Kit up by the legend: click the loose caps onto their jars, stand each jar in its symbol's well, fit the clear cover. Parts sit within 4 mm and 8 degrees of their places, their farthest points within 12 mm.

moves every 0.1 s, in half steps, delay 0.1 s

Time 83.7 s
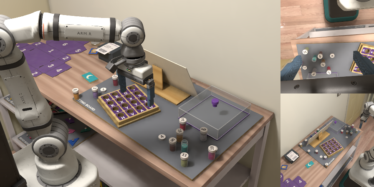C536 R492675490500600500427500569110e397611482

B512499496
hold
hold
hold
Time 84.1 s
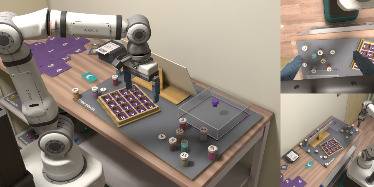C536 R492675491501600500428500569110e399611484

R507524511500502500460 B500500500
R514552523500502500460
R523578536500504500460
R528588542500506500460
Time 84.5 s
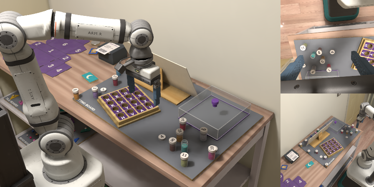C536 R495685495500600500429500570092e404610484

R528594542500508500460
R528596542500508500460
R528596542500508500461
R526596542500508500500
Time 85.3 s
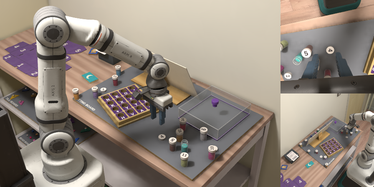C536 R506725512500600500437500578035e435611491

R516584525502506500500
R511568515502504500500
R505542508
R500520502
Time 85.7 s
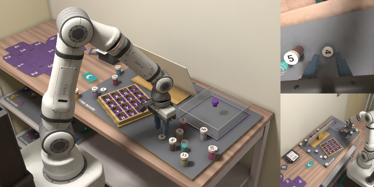C536 R509740516500600500440500580035e447615495

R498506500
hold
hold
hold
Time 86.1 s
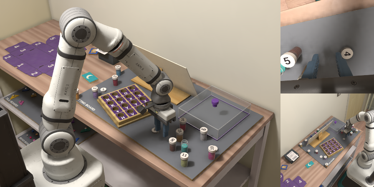C536 R509741516500600500440500580035e447615496

R498482504
R493468513
R483476530
R476500542
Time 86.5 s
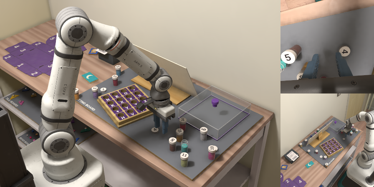C536 R506737520500600500440500580035e444614495

R479524536
R488536519
R496528504
R500514500
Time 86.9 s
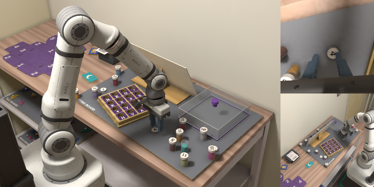C536 R504742524500600500439500580035e446615498

R500504500
R500502500
hold
hold
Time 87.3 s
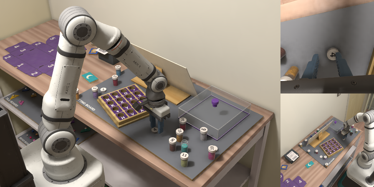C536 R504743524500600500440500580035e447615499

R496478504
R495464509
R491484513
R491518515
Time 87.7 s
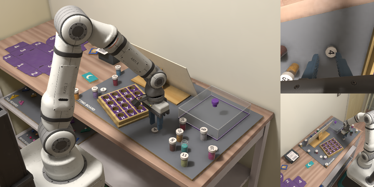C536 R503739525500600500440500580035e444614498

R495528511
R498516504
hold
R500502500
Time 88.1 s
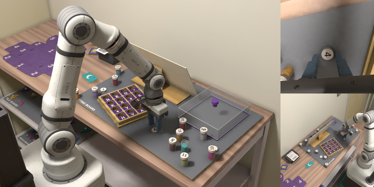C536 R503743527500600500440500580035e446615500

hold
hold
R500512500
R500526500
R500526500
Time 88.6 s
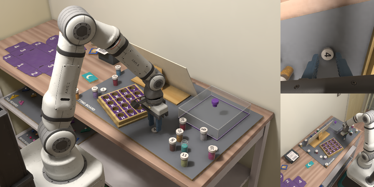C536 R503745527500600500440500580035e448616500

R498518500
R498508500
hold
hold
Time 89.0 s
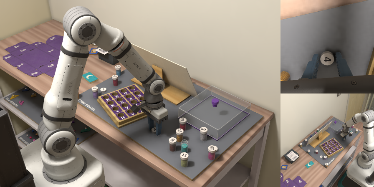C536 R502748527500600500440500580035e450617501

hold
R500498500500500500480
hold
R500500500
hold
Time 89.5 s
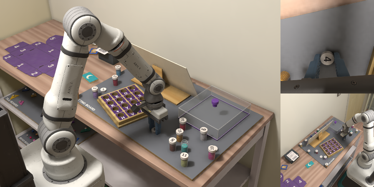C536 R502748527500600500440500580027e450617501

R500496500
R502476498
R506450495
R514430483
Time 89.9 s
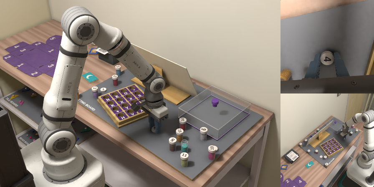C536 R503743527500600500440500580027e446615499

R527424467
R542432452
R551448441
R560470434
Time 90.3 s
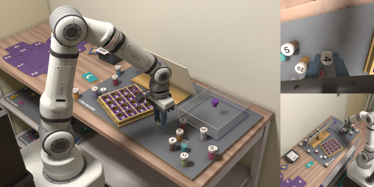C536 R511729518500600501439499580027e441613494

R564488430
R563500428
R561504428
R553510441
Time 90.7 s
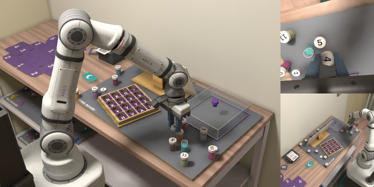C536 R525728501499600501439499580027e449615490

R538514456
R520514478
R507510491
hold
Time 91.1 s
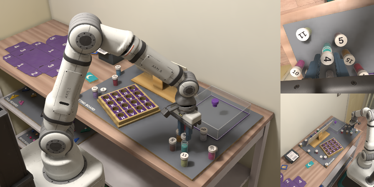C536 R529730497500600500439500580027e454617489

hold
hold
R498516502
R498532502
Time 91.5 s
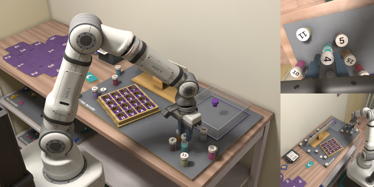C536 R529731497500600500439500580027e455617489

R498534500
R500526500
R500524500
R500524500
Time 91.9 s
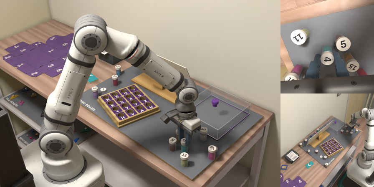C536 R529737497500600500439500580027e458619489

R498522500
R500522500
R500514500
R498502500
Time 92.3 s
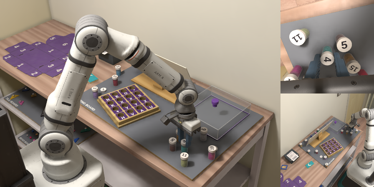C536 R529738497500600500439500580027e459619489

R498498500
hold
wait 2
R500500500500502500510
R500500500500502500508
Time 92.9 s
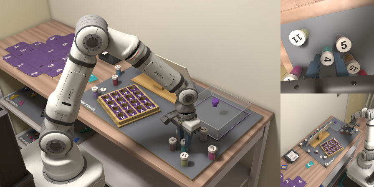C536 R529738497500600500440500580027e458619489

hold
hold
hold
hold
R504484500
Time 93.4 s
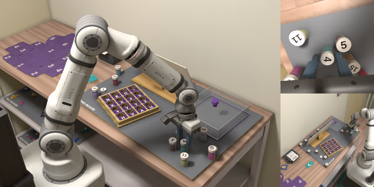C536 R529738497500600500440500580035e458619489

R508460499
R528446499
R556450499
R584470498
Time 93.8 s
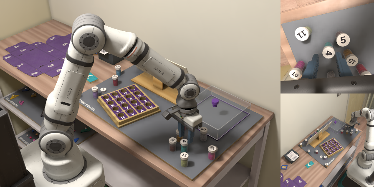C536 R533730497500600500440500580035e458619489

R598494499
R594520499
R580546498
R554560499
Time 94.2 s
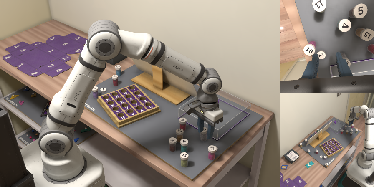C536 R552730497499600500440499580035e473627490

R524564500
R506550499
R498530500
R498512500
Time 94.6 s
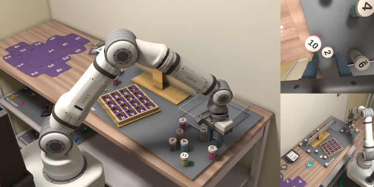C536 R557742496500600500440500580035e479632490

hold
R500500500
hold
hold
R498514500
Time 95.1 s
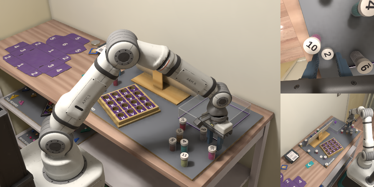C536 R557743496500600500440500580035e480632490

R498526500
R498528500
R500518500
hold
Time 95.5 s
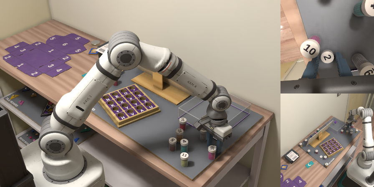C536 R557747496500600500440500580035e481634490

hold
hold
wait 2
R500500500500498500480
hold
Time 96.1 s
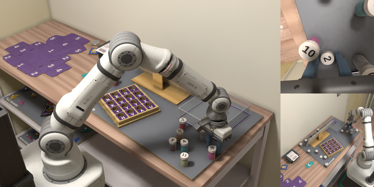C536 R557748496500600500440500580034e482634490

hold
hold
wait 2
R500484500
R500456500
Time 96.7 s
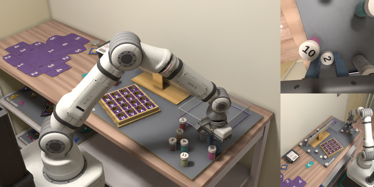C536 R557747496500600500439500580027e481634490

R502430516
R506420542
R511426569
R512438587
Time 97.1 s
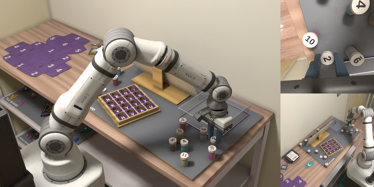C536 R557734502500600500440500580027e476630493

R513452597
R512462603
R512472605
R512476607
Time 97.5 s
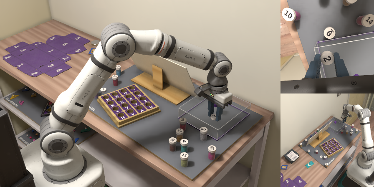C536 R560724523500600500439500580027e476631502

R510482610
R509486612
R504490610
R502494610
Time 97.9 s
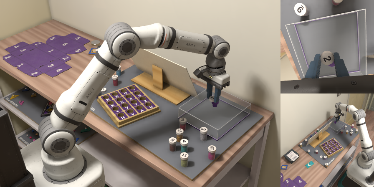C536 R562720548500600500439500580027e479637513

R500498610
R494500611
R486502610
R476504607500500498500
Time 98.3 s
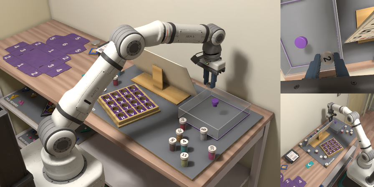C536 R561720569499600500439500580027e482645524

R466506606
R457506602
R451510599
R447512595
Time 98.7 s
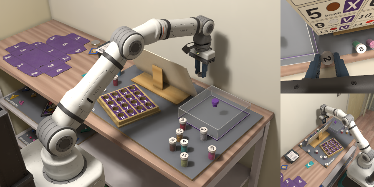C536 R552721593500600500439501580027e479651536

R442516592
R440520590
R445528578
R455534558
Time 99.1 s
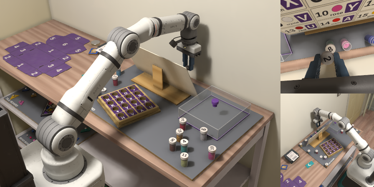C536 R541725610500600500440501580027e475656546

R473532533
R487520513
R498510502
hold
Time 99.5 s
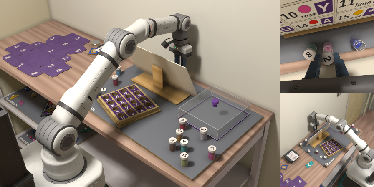C536 R536731616500600500439500580027e474657548

hold
hold
R498514500
R498530500
R498534500
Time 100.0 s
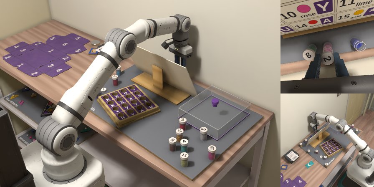C536 R536734616500600500439500580027e474658549

R498526500
R498522500
R500522500
R500524498
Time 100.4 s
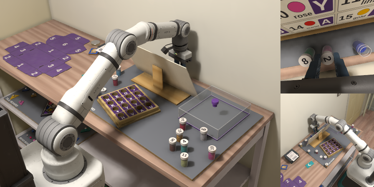C536 R536737616501600500439500580027e474659549

hold
R500514500
R500504500
R500502500
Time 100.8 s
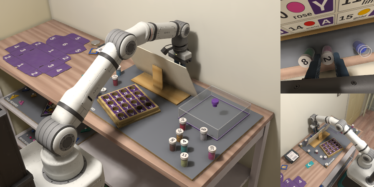C536 R536738616500600500439500580027e474659549

hold
hold
R500502498500500500510
R500502498500500500508
hold
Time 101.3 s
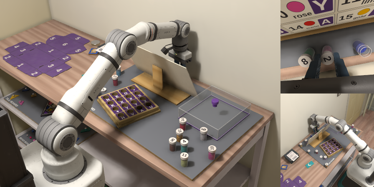C536 R536738616500600500439500580037e474659549

hold
R500482500
R500456500
R490428499
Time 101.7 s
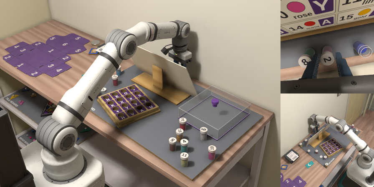C536 R536734616500600500439500580035e474658548

R470412497
R449406495
R435410492
R431414488
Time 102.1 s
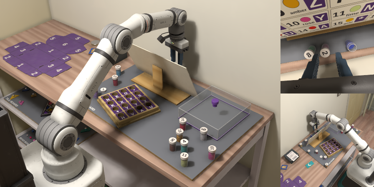C536 R529718615501600500439500580035e466646544

R429416489
R425418489
R423420489
R419424490
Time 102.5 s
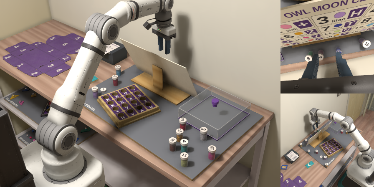C536 R513701613501600500439500580035e455634538

R417428490
R411438488
R404450487
R400474485
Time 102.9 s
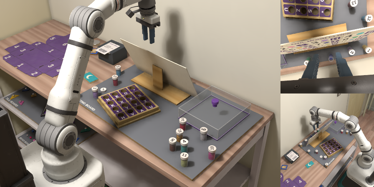C536 R496687611501600500439500580035e444625531

R398506486
R402538487
R411562488
R421574489
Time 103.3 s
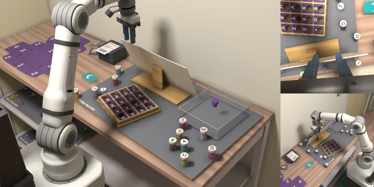C536 R475690608501600500440500580035e434619524

R429582491
R433586490
R435590492
R439592492
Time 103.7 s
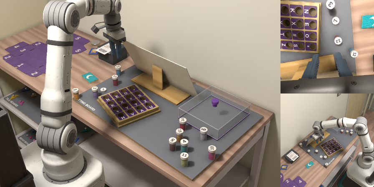C536 R460707606500600500440500580035e429618523

R443594491
R447596493
R453598494
R463592495
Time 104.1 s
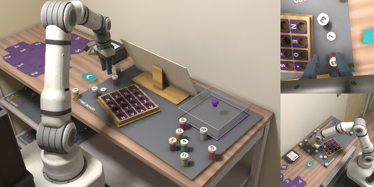C536 R447730604500600500440500580035e427620529

R478578496
R490556499
R496532498
R498512500
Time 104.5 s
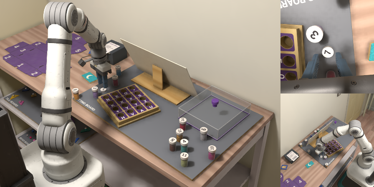C536 R444743604500600500440500580035e428623535

R500502500
R500500500
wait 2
R500512500
R500524502
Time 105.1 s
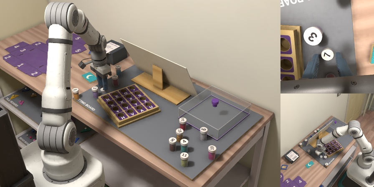C536 R444743604500600500440500580035e428624535

R500526502
R500516500
R500508498
hold
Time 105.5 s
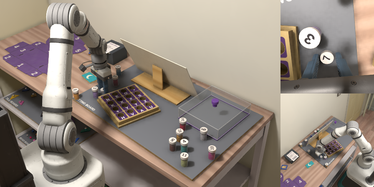C536 R444748604500600500440500580035e428625538

hold
hold
R500498500500500500480
hold
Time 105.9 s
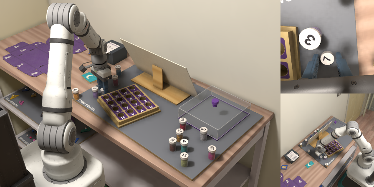C536 R444748604500600500440500580028e428625538

hold
hold
R498484500
R498456500
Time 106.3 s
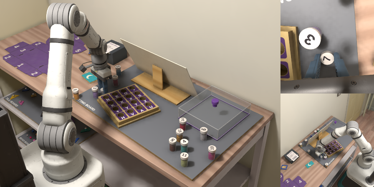C536 R444747604500600500440500580027e428625537

R506424501
R521404506
R535396513
R544398514
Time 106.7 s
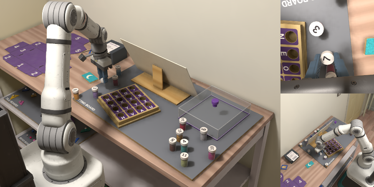C536 R447729605500600500440500580027e427620529

R550398515
R552398517
R552400519
R554402519
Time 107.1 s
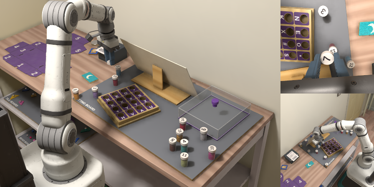C536 R458707609500600500440500580027e430619525

R558406521
R564410522
R575422525
R587440528
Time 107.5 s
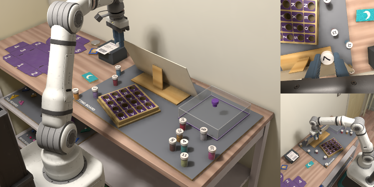C536 R471688613500600500439500580027e434621528

R596470533
R600506535
R600538535
R595558531
